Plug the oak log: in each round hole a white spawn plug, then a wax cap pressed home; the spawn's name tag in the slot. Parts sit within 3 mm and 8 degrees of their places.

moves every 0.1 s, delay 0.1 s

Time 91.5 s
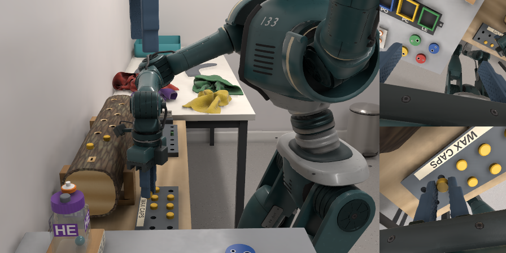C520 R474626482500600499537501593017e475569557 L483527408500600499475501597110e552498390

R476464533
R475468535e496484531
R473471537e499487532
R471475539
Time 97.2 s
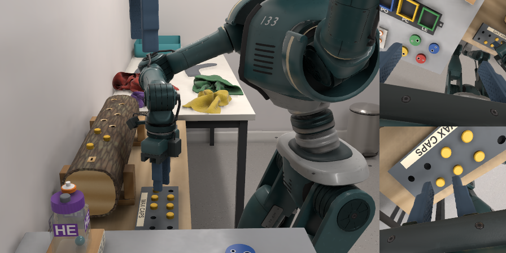C520 R484627482499600500537500593028e475570558 L483527408500600499475501597110e552498390

R509524490
R504513496
hold
hold
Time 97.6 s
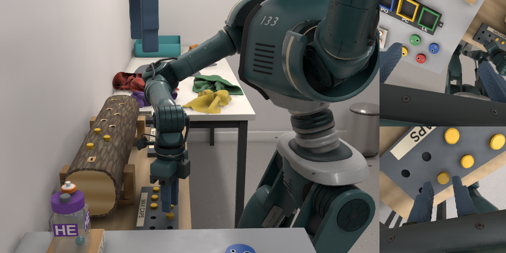C520 R488635478499600500537500593028e478575552 L483527408500600499475501597110e552498390

hold
hold
hold
R499500501
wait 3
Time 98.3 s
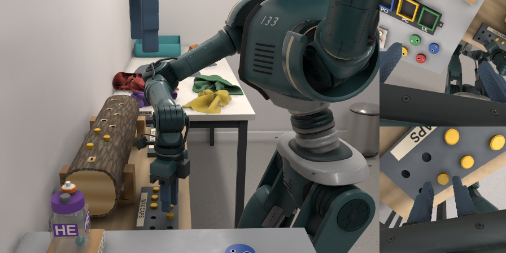C520 R488635478499600500537500593028e478575552 L483527408500600499475501597110e552498390

R500509500
R499517500
R500516501
R500509500500500500483
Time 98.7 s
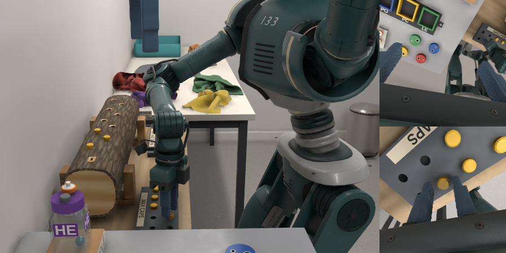C520 R488640478500600500537500593028e479577552 L483527408500600499475501597110e552498390

R500504500
R500503500
Re502505501
R500502500500500500491
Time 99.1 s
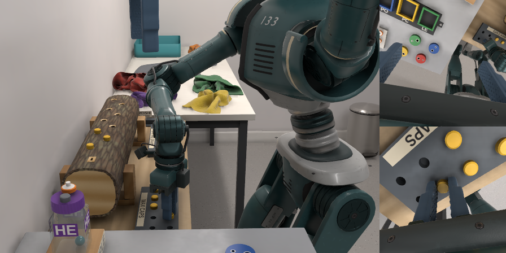C520 R488641478499600500537500593017e479577552 L483527408500600499475501597110e552498390

R500502500500500500491
R500496500
R500486500
R496473505
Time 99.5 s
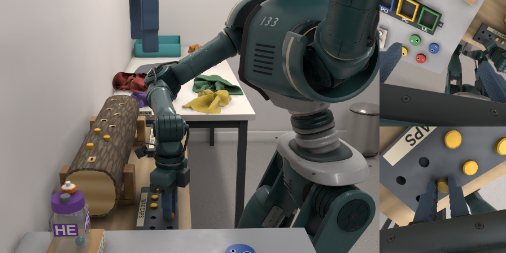C520 R488640478500600500537500593017e480578552 L483527408500600499475501597110e552498390

R491463515
R485460525
R481463532
R478467536
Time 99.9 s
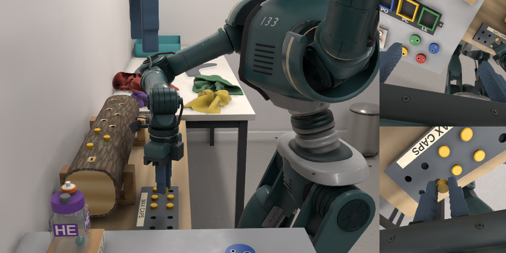C520 R483625485499600499537501593017e475572558 L483527408500600499475501597110e552498390

R477470537
R476474539
R475476540
R474479541
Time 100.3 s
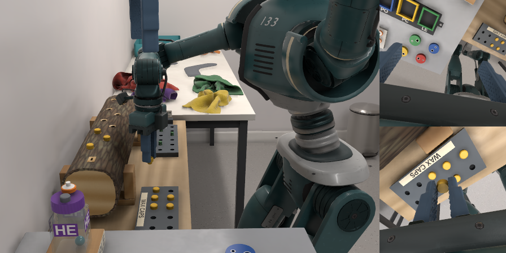C520 R473613501500600500537501593017e473564574 L483527408500600500475501597110e552498390

R474481541
R474483542
R473485543
R473487544
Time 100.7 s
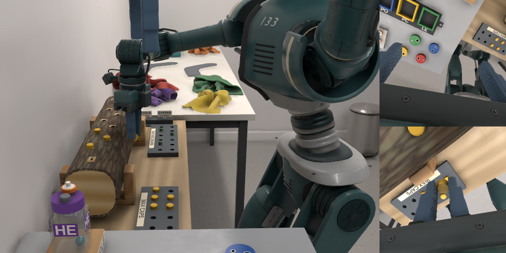C520 R462605519500600499537501593017e475558591 L483527408500600500475501597110e552498390

R472490544
R472493544
R472497545
R476500539
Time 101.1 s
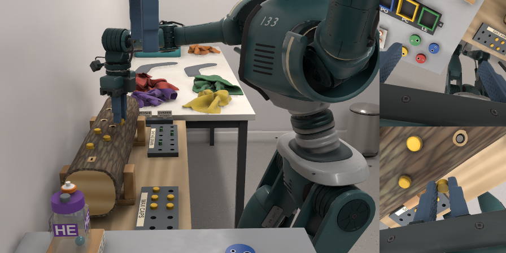C520 R450601537500600499537501593017e480554604 L483527408500600500475501597110e552498390

R483502528
R490502516
R496501507
hold
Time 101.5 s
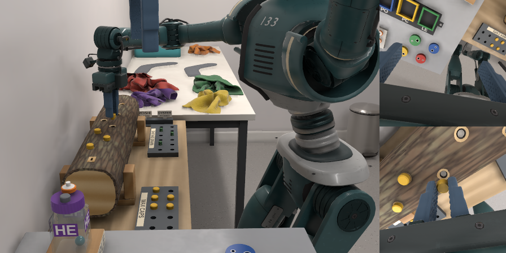C520 R444601548500600500537501593017e484553611 L483527408500600499475501597110e552498390

hold
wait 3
R500500499
hold
hold
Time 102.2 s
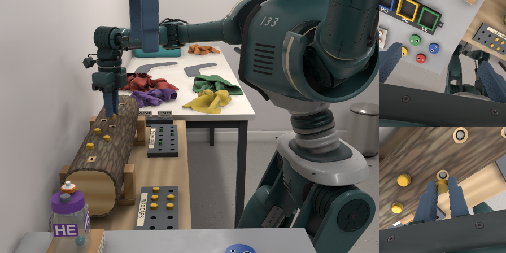C520 R444601548500600500537500593017e484553611 L483527408500600499475501597110e552498390

hold
R500509500
R500517500
R500517500
R499511499
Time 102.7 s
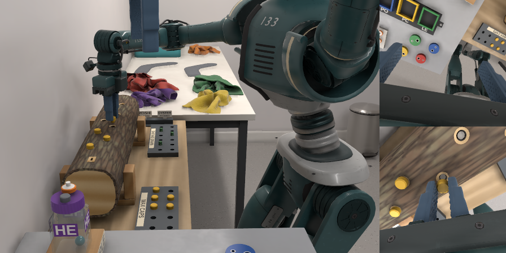C520 R444605548500600500537500593017e485554611 L483527408500600499475501597110e552498390

R500506500
R500503500500500500510
R500501499500500500508
hold
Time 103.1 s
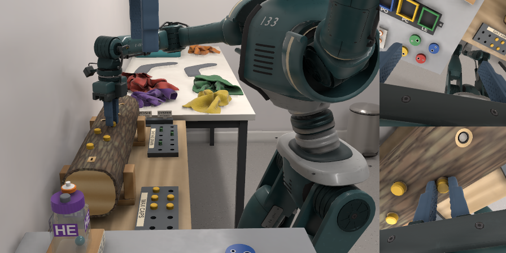C520 R444608548500600500537500593022e485555611 L483527408500600499475501597110e552498390

R500500500
R500498500
R501490500
R501483500500500500475
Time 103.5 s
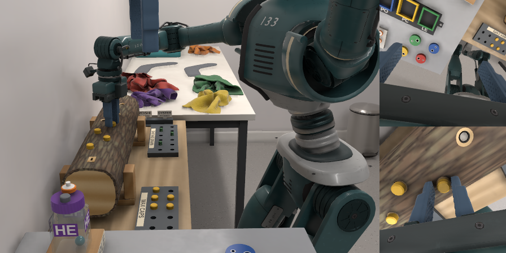C520 R444608548500600500537500593025e485555611 L483527408500600499475501597110e552498390

R500487500
R500497500
R500504500
R500507500
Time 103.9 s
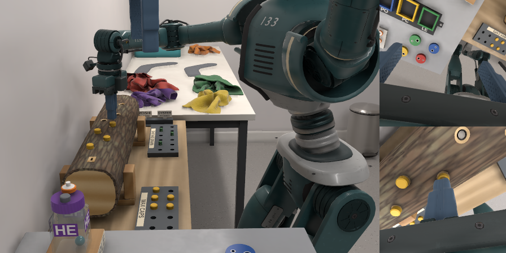C520 R444604547500600500537500593000e484554611 L483527408500600499475501597110e552498390

R500510500
R500513500
R500514500
R500517500
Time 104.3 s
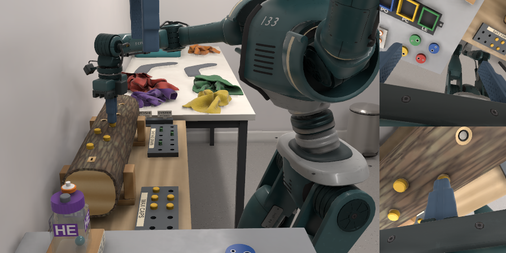C520 R444606547499600500537501593000e485555611 L483527408500600499475501597110e552498390

R500518501
hold
hold
R500499500
R502484497500500499528
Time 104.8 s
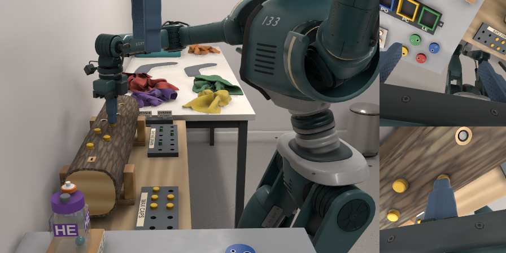C520 R444607548499600500537501593000e485555611 L484527408500600499475500597110e552498390

R510481481
R521489464
R525499455
R524503455
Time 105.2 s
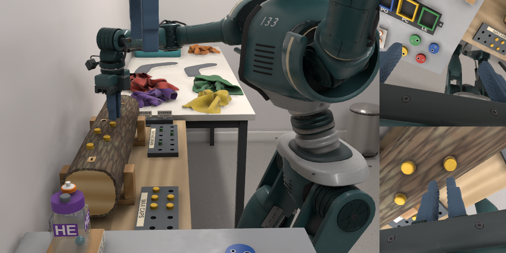C520 R448602540500600500537500593017e482554607 L483527408500600499475501597110e552498390

R525507456
R525512457
R524517457
R523521459
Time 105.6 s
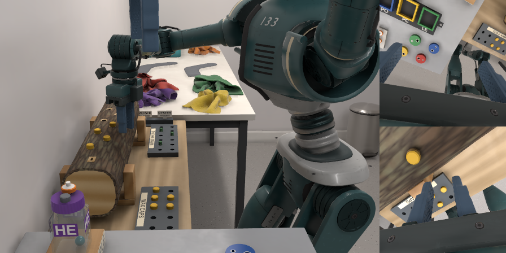C520 R459604521500600500537500593028e476557594 L483527408500600499475501597110e552498390

R522524461
R521526461
R521530463
R519533465
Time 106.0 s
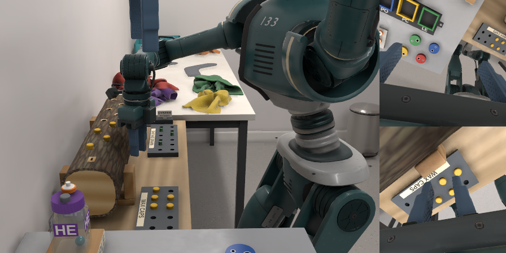C520 R468614504500600500537500593028e473563579 L483527408500600499475501597110e552498390

R517536468
R515537472
R511532482
R506523490
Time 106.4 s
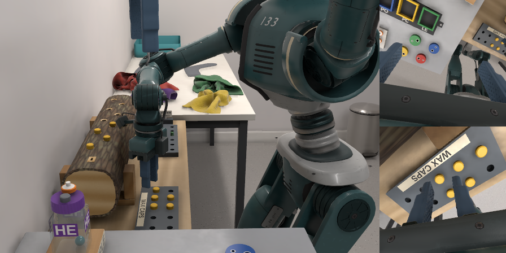C520 R476629491500600500537500593028e475571566 L483527408500600499475501597110e552498390

R502511496
hold
hold
hold
hold
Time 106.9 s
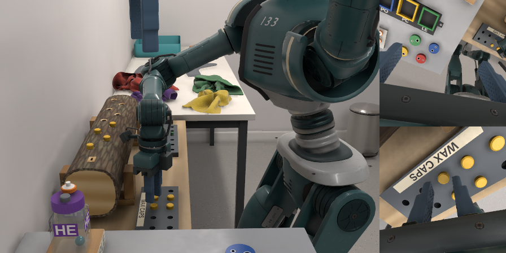C520 R477635488499600500537500593028e476574563 L483527408500600499475501597110e552498390

R499500501
hold
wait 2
R500509500
R500517500
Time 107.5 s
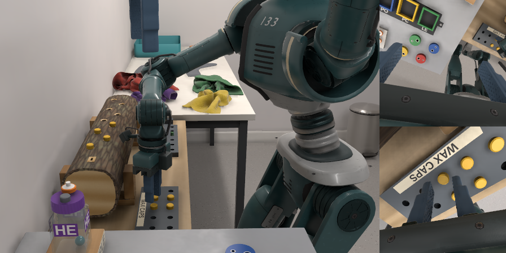C520 R477635489499600500537500593028e476574563 L483527408500600499475501597110e552498390

R500516500
R500509500500500500483
R500505500
R500503500
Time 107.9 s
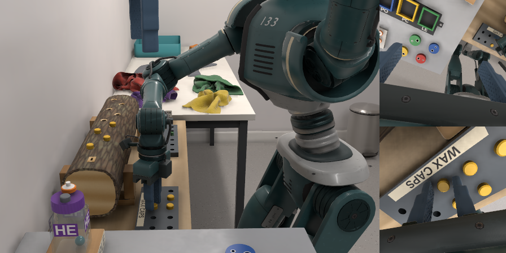C520 R477640489500600500537500593026e477576563 L483527408500600499475501597110e552498390

R500502500
R500502500500500499491
R500502500500500499491
R500496500500500500500
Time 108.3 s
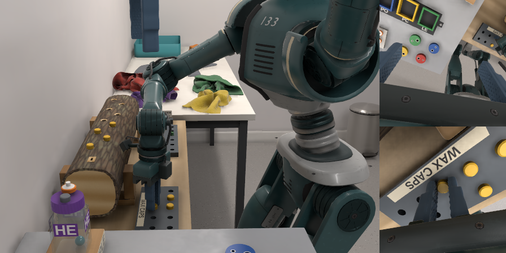C520 R477641489500600500537500593017e477577563 L483527408500600499475501597110e552498390

R500486500
R497472505
R492460515
R487456524
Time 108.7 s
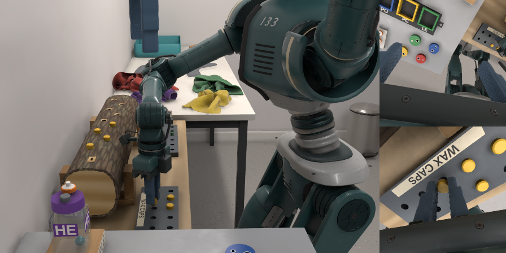C520 R477635489500600500537500593017e476574564 L483527408500600499475501597110e552498390

R483458530e494480530
R480462535e497482533
R479465538
R478468540
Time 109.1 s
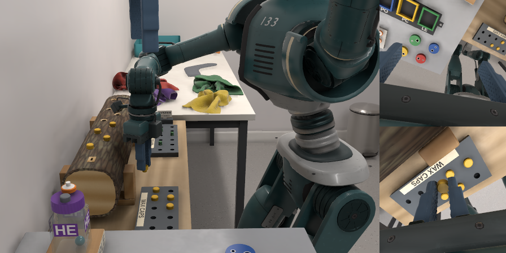C520 R470617501500600500537501593017e473565576 L483527408500600500475501597110e552498390

R476472541
R475475542
R474478544
R474482546
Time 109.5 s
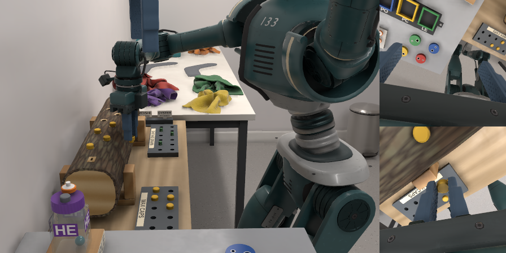C520 R460605518500600500537500593017e475558592 L483527408500600500475501597110e552498390

R473486547
R473490547
R473493547
R472498547
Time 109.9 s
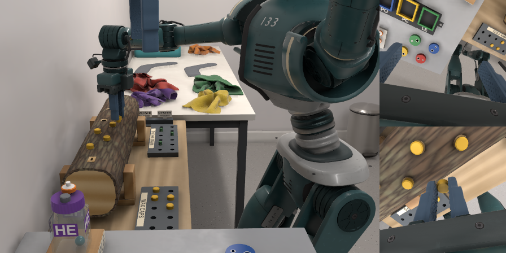C520 R449599538500600500537500593017e481553605 L483527408500600500475501597110e552498390

R472503548
R476507541
R483509529
R491507516
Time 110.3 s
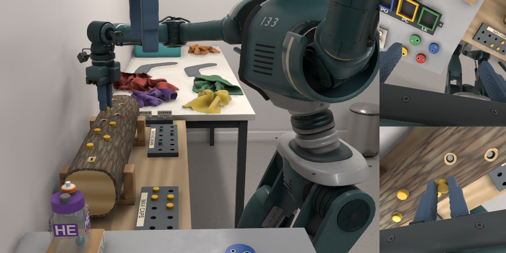C520 R437599557500600499537500593017e486552614 L483527408500600499475501597110e552498390

R496504507
hold
hold
hold
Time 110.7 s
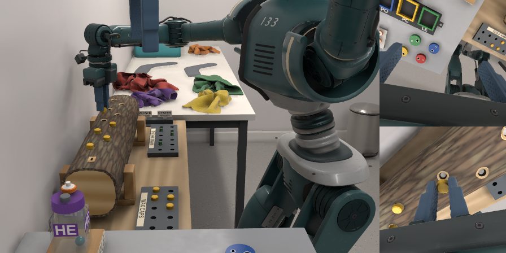C520 R435601561500600500537500593017e487552615 L483527408500600499475501597110e552498390

hold
hold
R501500499
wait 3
R500509500
